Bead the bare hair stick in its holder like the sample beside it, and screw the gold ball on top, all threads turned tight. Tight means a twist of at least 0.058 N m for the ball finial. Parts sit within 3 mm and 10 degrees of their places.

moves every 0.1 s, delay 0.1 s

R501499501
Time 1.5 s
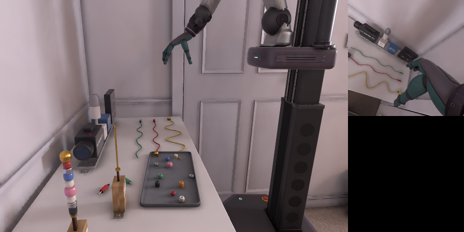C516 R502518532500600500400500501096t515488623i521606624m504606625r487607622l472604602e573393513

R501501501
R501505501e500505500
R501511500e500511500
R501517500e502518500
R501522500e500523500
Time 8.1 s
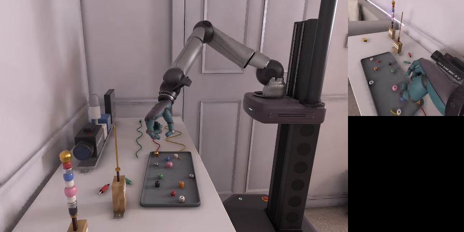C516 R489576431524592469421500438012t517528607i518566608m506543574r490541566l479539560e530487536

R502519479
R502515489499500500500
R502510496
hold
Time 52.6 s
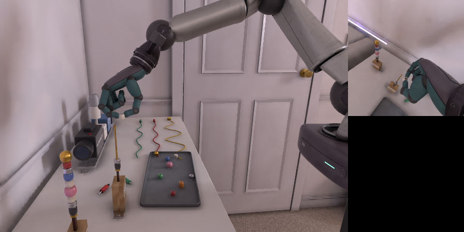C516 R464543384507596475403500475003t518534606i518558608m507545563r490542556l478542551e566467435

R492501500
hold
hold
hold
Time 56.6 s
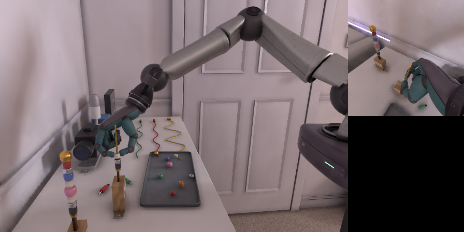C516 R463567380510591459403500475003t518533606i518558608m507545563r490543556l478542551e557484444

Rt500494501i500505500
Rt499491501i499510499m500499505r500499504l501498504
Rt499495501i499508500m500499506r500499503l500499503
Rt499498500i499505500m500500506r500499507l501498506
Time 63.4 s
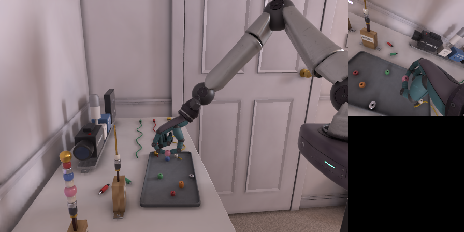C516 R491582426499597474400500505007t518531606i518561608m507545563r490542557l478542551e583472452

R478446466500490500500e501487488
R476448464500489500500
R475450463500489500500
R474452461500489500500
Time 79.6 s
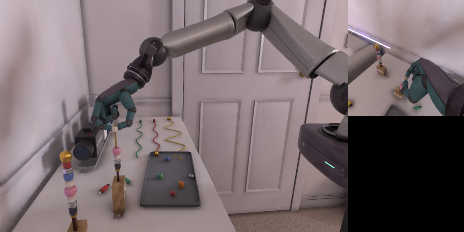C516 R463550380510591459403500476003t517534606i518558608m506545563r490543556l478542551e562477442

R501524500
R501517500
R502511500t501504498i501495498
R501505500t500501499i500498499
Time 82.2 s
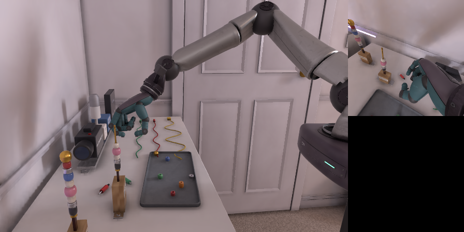C516 R468563405503592462400500490013t517527607i517567608m506543574r490540566l479539559e569479450

R535521553506519500500
R536522551506519499500
R536524550505519499500
R536526548505518499500
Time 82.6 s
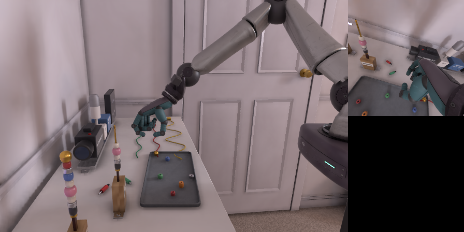C516 R480571424496595468401500513013t517527607i517567608m506543574r490540566l479539559e580471449

R535529546505516499500
R531531540504513499500
R526532533503510499500
R518532522502506499500
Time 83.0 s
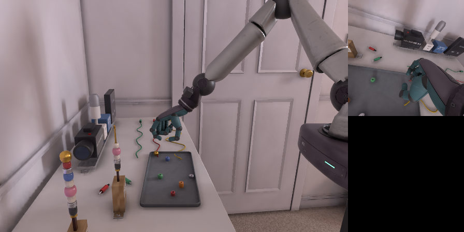C516 R491581439491596474405500531013t517527607i517567608m506543574r490540566l479539559e583467447

R511530512
R506523504
R503516501
R501508499
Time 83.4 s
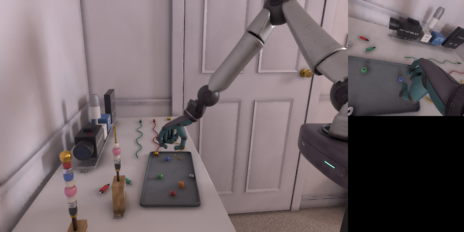C516 R495591444491597475406500535013t517527607i517567608m506543574r490540566l479539559e581471450

hold
hold
hold
R498501498
R495505497
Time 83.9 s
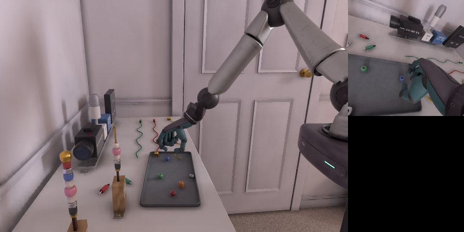C516 R495593444491597476406500535013t517527607i517567608m506543574r490540566l479539559e579473451

R493511496
R493515496
R495515497
R497514498
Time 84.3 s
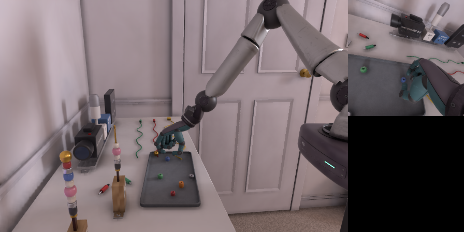C516 R493596443491597476406500535013t517527607i517567608m506543574r490540566l479539559e576475451

R500510499
R500506500
R501503500
hold
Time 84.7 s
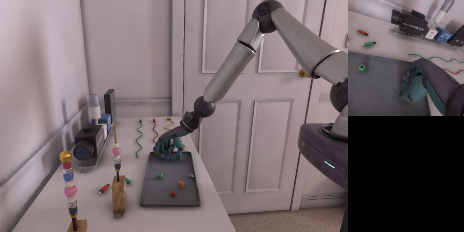C516 R492600443491597476406500535013t517527607i517567608m506543574r490540566l479539559e573478451

hold
Rt500505500i500495500
hold
Ri500495500
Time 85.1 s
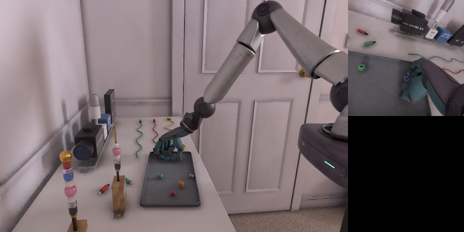C516 R492601443491597476406500535012t517528607i517566608m506543574r490540566l479539559e572478452

Ri500495500
Rt500501500i501495500
Rt500502500i501494500
Rt500500499i500498499
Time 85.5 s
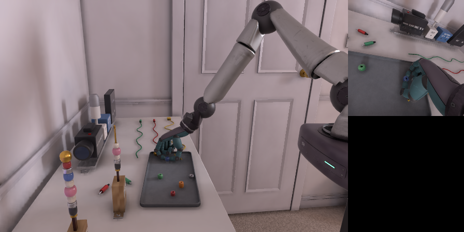C516 R492600443491597476406500535005t517532607i518560609m506543574r490540566l479539559e572478451

Rt501502497i501497497m500500498r500500498l500501498
Rt501505496i501496496m500500497r500500497l500500497
Rt501505497m500500497
Rt501506498i501494498m500500497r500500497l501500497
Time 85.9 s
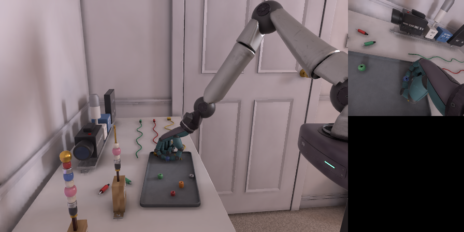C516 R492600443491597476406500535004t518532606i519559607m506543572r490540564l479539558e572478451

Rt500504499m500500497r500500497
Rm500500497l501501498
Ri501493497m500500497r500500497l500500498
R500498499
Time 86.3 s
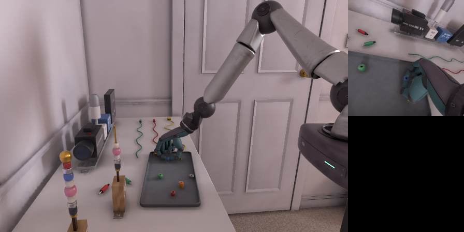C516 R492600443491597476406500535003t518533606i519559608m506543568r491540560l479540555e572478451

R500492499m500500497r500501497l500500498
R500483498
R498469494500498500500
R495456487500496500500m500501498r499501499l500501499
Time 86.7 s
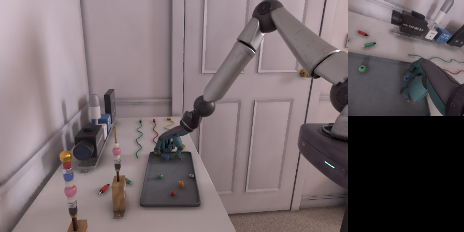C516 R492598442491597476406500535003t518533606i519559608m506543565r491541558l479540552e573476451

R489447477500492500500
R485444469500488500500
R482444462500485500500m500501499r500501499l500501499
R480446459500483500500e513492498
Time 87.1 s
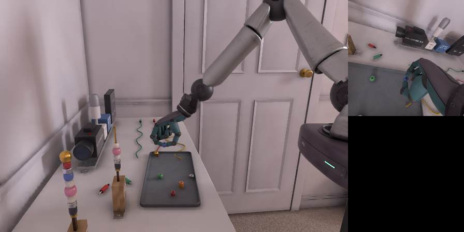C516 R489582436493597475404500527004t518533606i519559608m506544563r490542557l479541552e579468446

R478449456500482500500
R477451454500481500500
R476453452500481501500
R476455450499481501500
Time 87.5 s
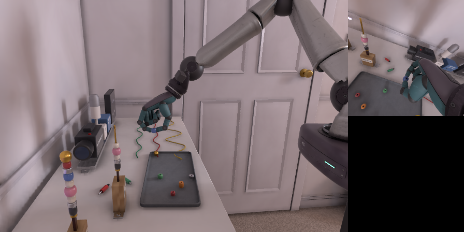C516 R481564421499597475400500506004t518533606i519559608m506545563r490542556l478541551e582465445

R475458448499483500500
R475461448499484500500
R475468448500487500500
R476475450500489500500
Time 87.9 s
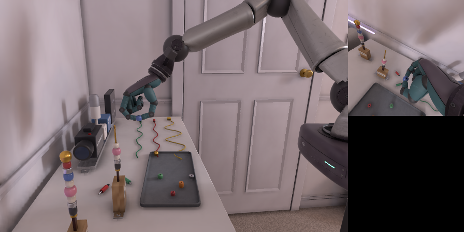C516 R472550404504597475401500485004t518533606i519559608m506545563r490542556l478541551e576466443

R480485456
R483493464499497500500
R489499475
R493501484
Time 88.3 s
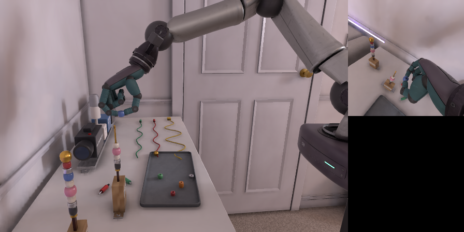C516 R464543388507597475403501475004t518533606i519559608m506545563r490542556l478541551e567467436

R497500492500500501500
hold
hold
hold
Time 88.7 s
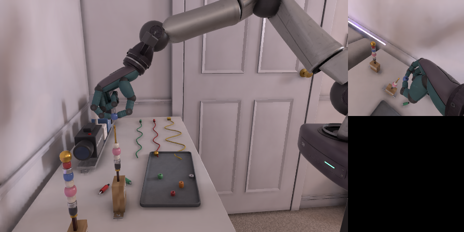C516 R462543384506597475403500475004t518533606i519559608m506545563r490542556l478541551e565468434

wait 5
R501500498
R502500495
R504500490
R505500488
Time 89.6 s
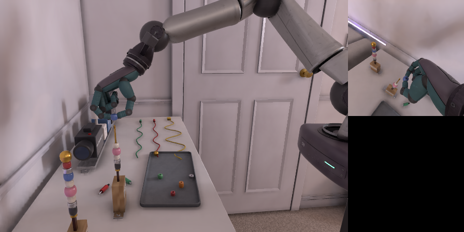C516 R462544383506597475403500475004t518533606i519559608m506545563r490542556l478541551e565468434

R504502490
R503504494
R501506498
R501506499
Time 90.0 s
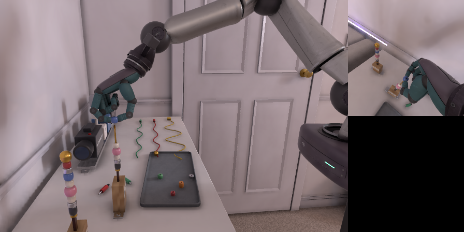C516 R463545380506597475403500475004t518533606i519559608m506545563r490542556l478541551e564466432

R501506500
R501504500
hold
hold
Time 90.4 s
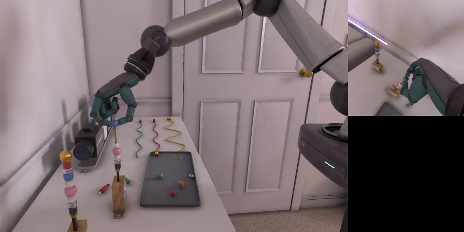C516 R463547380506597475403500475004t518533606i519559608m506545563r490542556l478541551e564467432

R501500500
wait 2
R501502500
R501506500
R501512500
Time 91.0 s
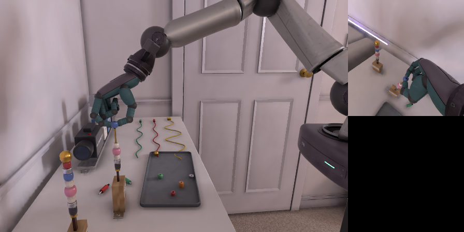C516 R463547380506597475403500475004t518533606i519559608m506545563r490542556l478541551e563467432

R501517501e493509504
R501519501
R502518501
R501513500
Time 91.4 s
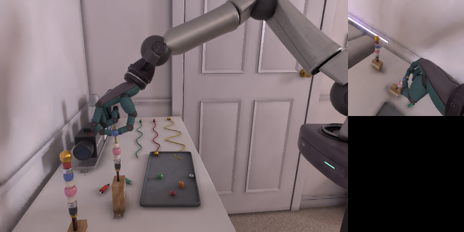C516 R463553380506597475403500475004t518533606i519559608m506545563r490542556l478541551e562469433

R501508500t501503499i501495497
Rt500501500i500498499
R501501500t500499500i500501500
Rt500497500i500503500
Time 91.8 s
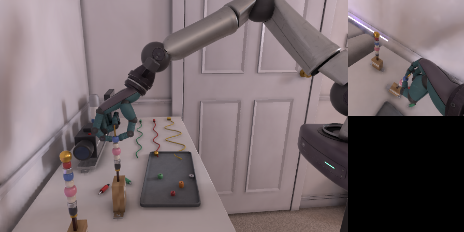C516 R463556380506597475403500475005t518533607i519559608m506545563r490542556l478541551e560471434

Rt500495500i500505500
Rt499492500i499509499m500499505r500500503l500500503
Rt499495500i499507500m500498507r500499504l500499503
Rt499498500i499504500m500499508r500498507l501498506
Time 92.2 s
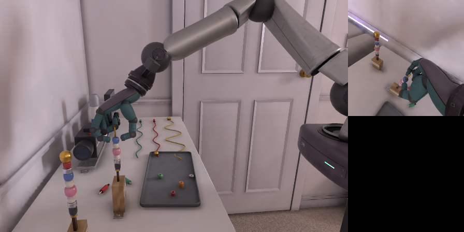C516 R463556380506597475403500475016t517525607i518568608m506544567r490542558l478541553e560471434

Ri499500500m500500506r500500504l500499504
Rm500500505r500500504l500500503
Rr500500502l500500502
Rr500500502
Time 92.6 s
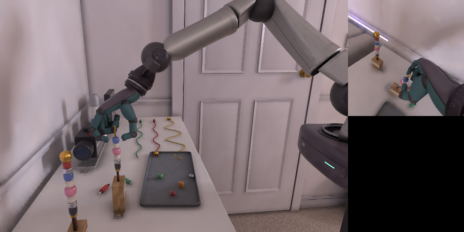C516 R463556380506597475403500475015t517525607i517568608m506544573r490541563l478540557e560471434

Rr500500502
Rr500500502l500500501
R501499501i500499500r500499501l501499501
R500499507t500503499i500497499m500500499r500499500
R499499515500499500500t500501500i500499500m500500501r500499500
R501501528500496500500t500503499i500498499m500500499
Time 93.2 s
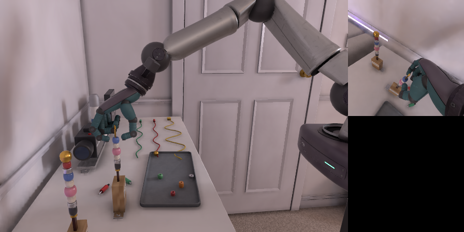C516 R463556381506597475403500475013t517527606i517567608m506543574r490540566l479539559e560471434

R506504537499491499500t500499500i500500501m500500501
R515510540498485499500t500501500i500499500
R522513536497481499500i500500501
R525514529497478499500
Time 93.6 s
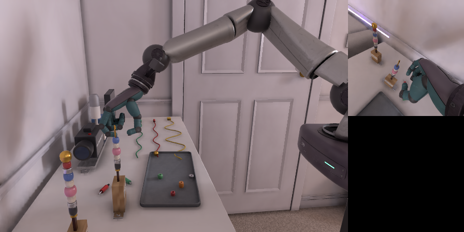C516 R466558393510596475407500464012t517527606i517566608m506543574r490540566l479539559e563477444

R526514523497477499500
R525514519497476498500t500499500i500500499
R525514517497476498500e502537522
R525514515498476498500
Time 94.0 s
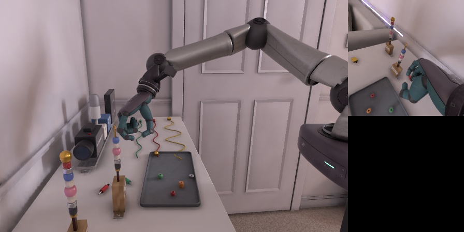C516 R475563401518595475420500440012t517528606i517566608m506543574r490540566l479539559e567490456

R525514513498477498500
R524515512498477497500
R524515511498477497500
R524515511498477497500
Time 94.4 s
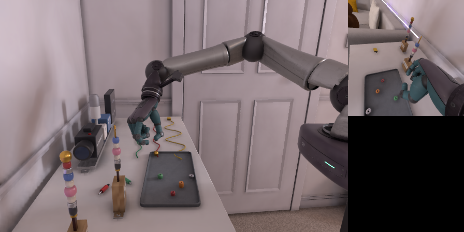C516 R483569406527594479440500420012t517527606i517566607m506543574r490540566l479539559e567501461

R525515511499477497500
R525516511499476497500
R526518511499476497500
R528520511499477497500
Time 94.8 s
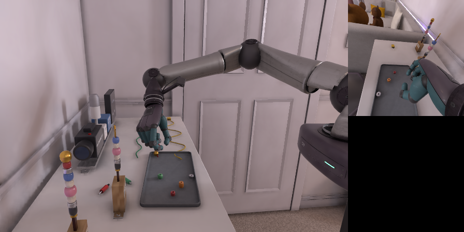C516 R493575411536593487468499405012t517527606i517566607m506543574r490540566l479539559e564508462

R530523511500477496500e494517500
R530526510500479497500e496516501
R529530509500481497500e497519502
R525530507500487498500
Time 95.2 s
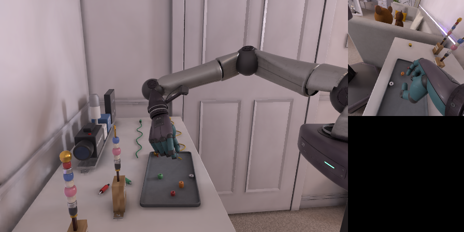C516 R502583414541591496491500400012t517527606i517566607m506543574r490540566l479539559e563512462

R520529505
R512523503
R507516501
R503508500
